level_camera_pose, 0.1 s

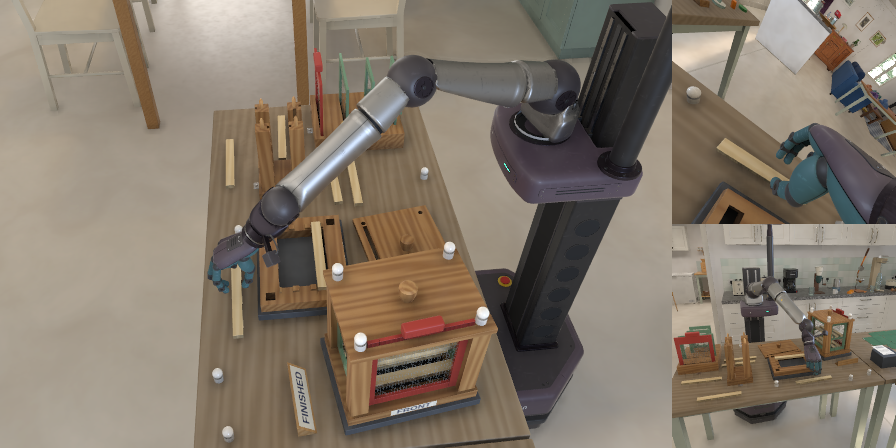R -218 1033 821, 0 100 0, -99 0 -14, 26, tips 15 26 124, 23 68 125, 6 67 125, -10 40 66, -21 39 60. Base. Camera 1915, 0 72 70, 100 0 0
R446758455500600500401500486026t500500500i500500500m500500500r500500500l500500500 B500500500

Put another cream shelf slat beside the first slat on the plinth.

R445762455500600500401500486032t500497500i500503500m500503500
